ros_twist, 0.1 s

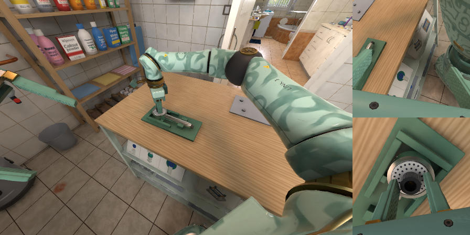R 614 -148 65, -2 0 -100, 99 -13 -2, 36. L 386 99 280, -30 -75 -60, -70 59 -40, 110. Base. Camera 194 -35 431, 63 -31 -71, -44 -90 0

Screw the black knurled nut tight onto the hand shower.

right_twist: {linear: {x: 0.000, y: 0.000, z: 0.000}, angular: {x: 0.03, y: -0.02, z: 2.10}}
right_gripper: {position: 0.036}
left_twist: {linear: {x: 0.000, y: 0.000, z: 0.000}, angular: {x: 0.00, y: 0.00, z: 0.00}}
left_gripper: {position: 0.110}
cmd_vel: {linear: {x: 0.000, y: 0.000}, angular: {z: 0.00}}
